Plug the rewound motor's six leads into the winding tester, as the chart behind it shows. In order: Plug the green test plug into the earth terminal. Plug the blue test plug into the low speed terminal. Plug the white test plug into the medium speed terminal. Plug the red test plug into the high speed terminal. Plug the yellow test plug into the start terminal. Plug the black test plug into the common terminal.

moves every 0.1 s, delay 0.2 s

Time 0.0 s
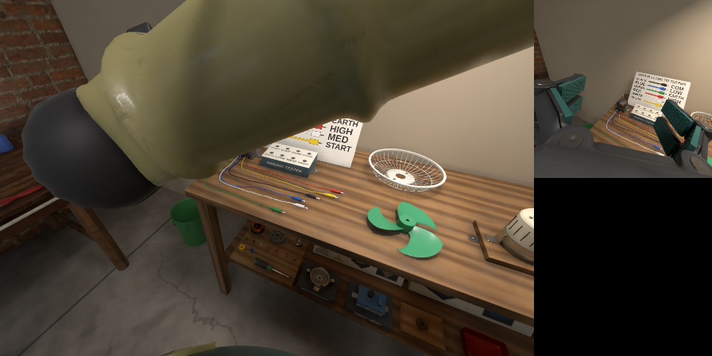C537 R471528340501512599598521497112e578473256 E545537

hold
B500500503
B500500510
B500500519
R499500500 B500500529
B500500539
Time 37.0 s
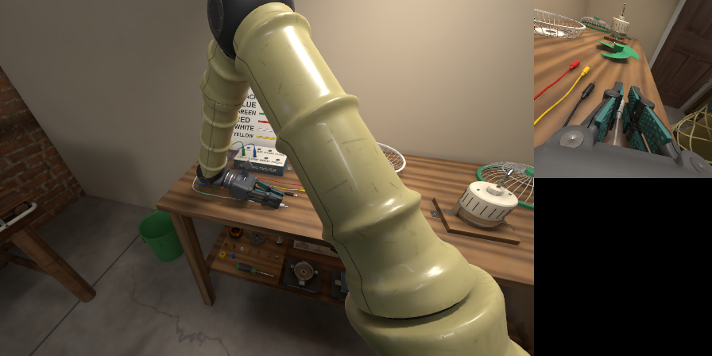C537 R507622378592531476475500403011e495503341 E479537

hold
R499493500500500501500
R498485501500499503500
R499475500500498507500e522475489
R500470500499496512500
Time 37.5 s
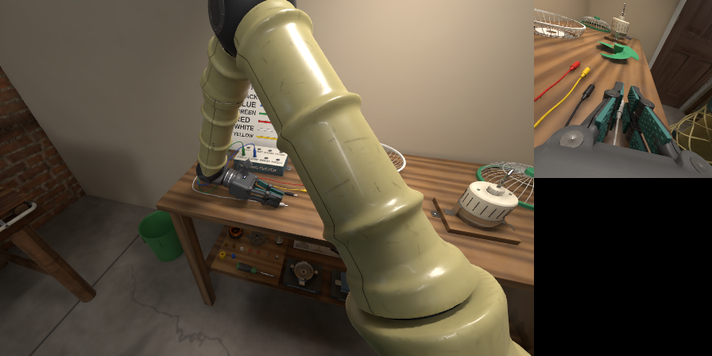C537 R507620378592532477475500403010e496502340 E479537

R500468502499496516500
R500468504499496518500
R500471507499495518500
R500475511500495518500
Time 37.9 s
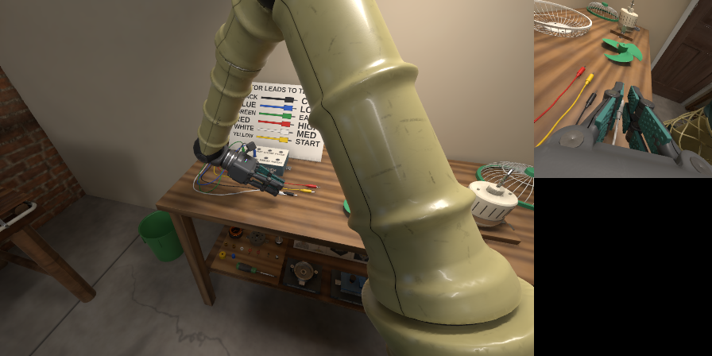C537 R507607379585549482482495402010e508488334 E479537

R500479514500495517500
R500482517499495517500
R500485519499495518500
R501489521499495518500e551498505
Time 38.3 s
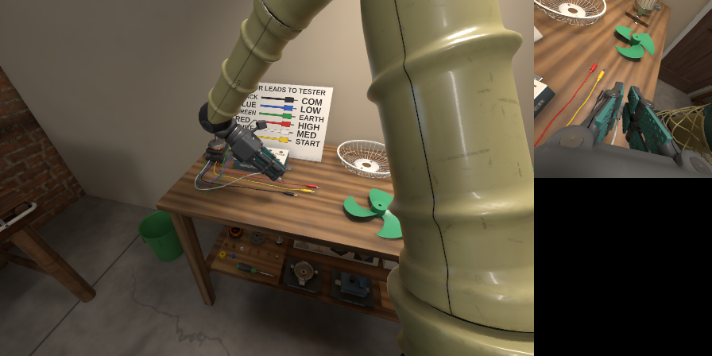C537 R507596384571570487492490401010e529477329 E479537

R501492522499495518500
R500495523499495518500
R500497524500495518500
R500499524500495518500
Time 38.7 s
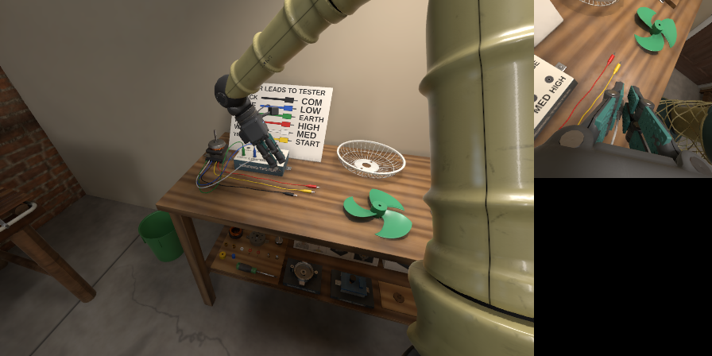C537 R507592393550586490502487401010e550476330 E479537

R500500524500495518500
R500500525499495518500
R499500525499495518500
R499501526500495518500
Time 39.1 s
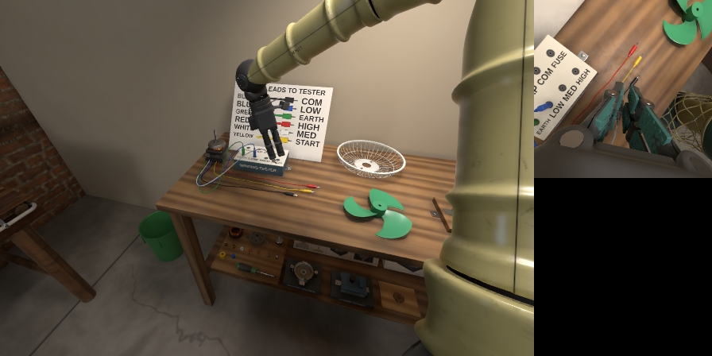C537 R507591404527596493513489401010e569482334 E479537

R498501527500496518500
R498500528499496518500
R498501529499495518500
R497502531500495519500
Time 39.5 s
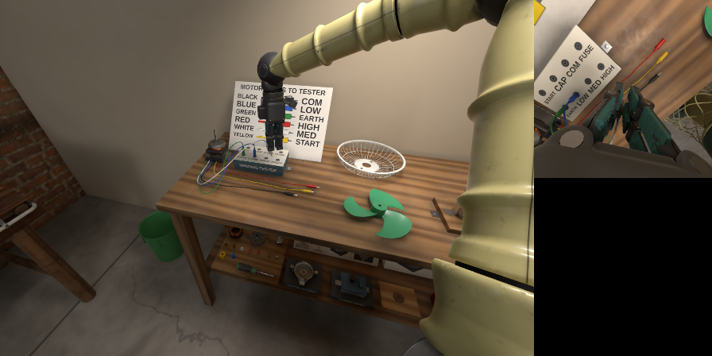C537 R506591416501600492522492403010e585492340 E479537

R496509532500495518500
R496517531500496516500
R497522520500498510500
R498521508
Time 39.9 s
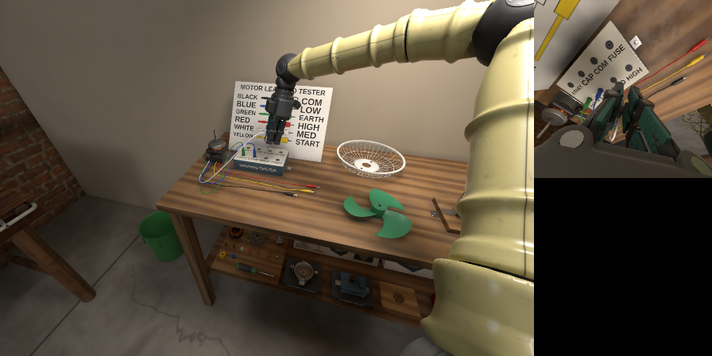C537 R505594429476597490531498405010e596506348 E479537

R498514500
R498508499
hold
hold
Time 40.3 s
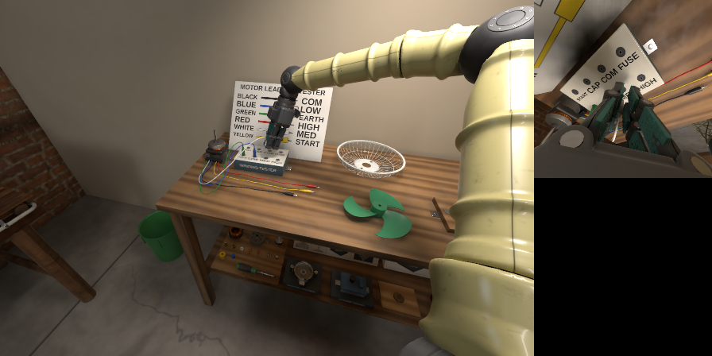C537 R505601433470595490532500405010e599514352 E479537

R499500499
hold
hold
hold
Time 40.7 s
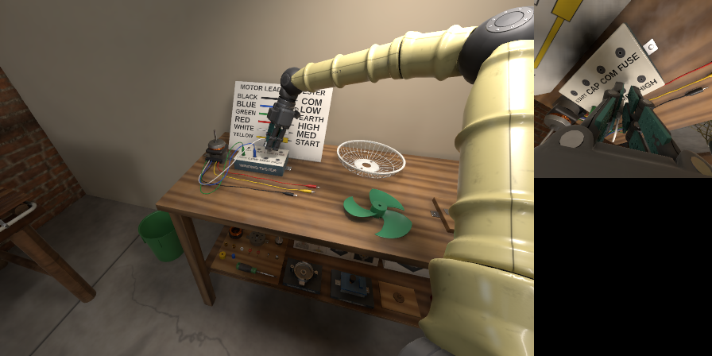C537 R504602433470595490532500405010e599514352 E479537

R500502500
R500505500
R500508499
R500508499
R499506500501500500500
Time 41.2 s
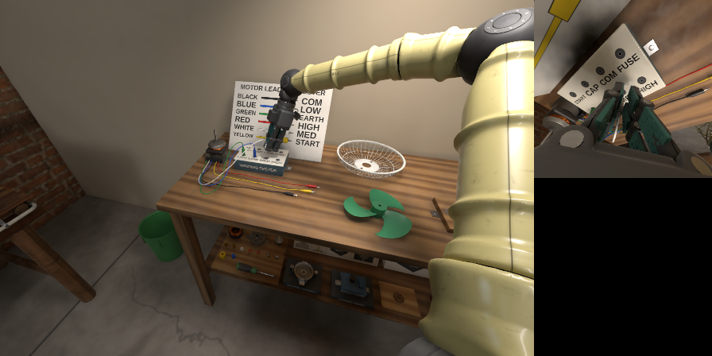C537 R504604433470595490532500405010e599514353 E479537

R499504500
R500504499
R500505499
R500506499
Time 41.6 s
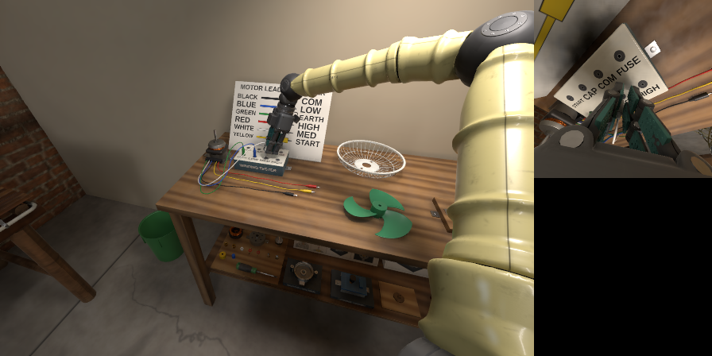C537 R504606433470595491532501405010e599515353 E479537

R499508499
R499509499
R500508499
R500510499
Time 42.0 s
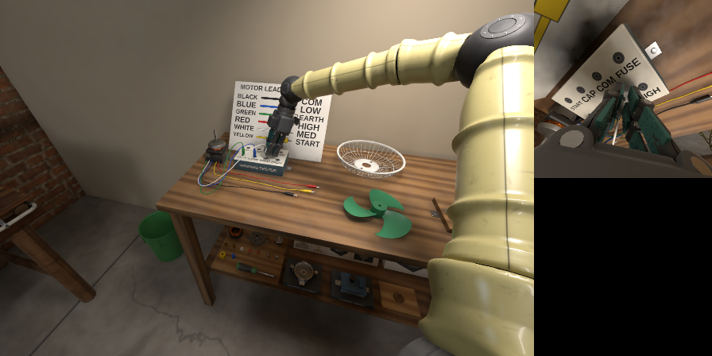C537 R504608433470595491532501405010e599516354 E479537

R499511499
hold
hold
R499502499
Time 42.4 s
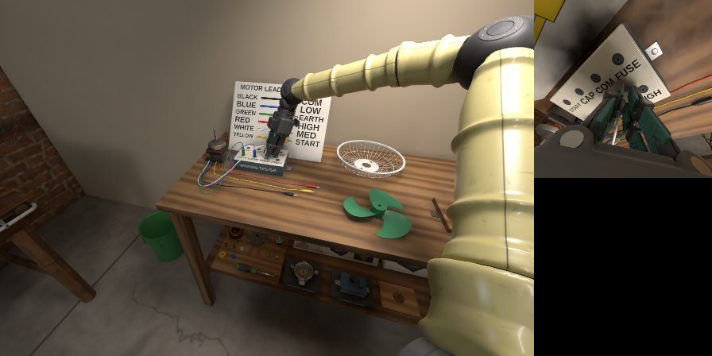C537 R504609433469595491532502405010e599517354 E479537

R499499499
R499498499
R500498499
hold
hold
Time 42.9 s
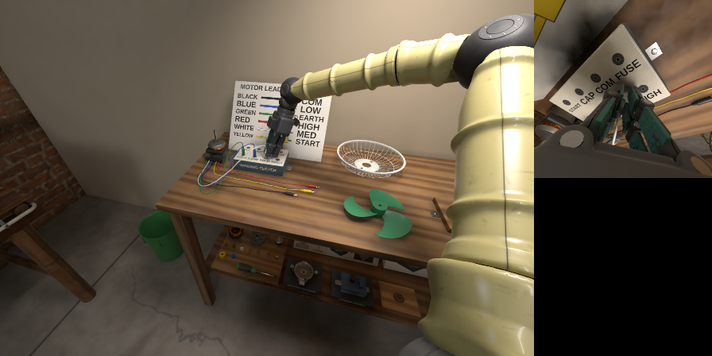C537 R504609433470595491532501405010e599516354 E479537

R500499499499500500514
hold
hold
R499500500
hold
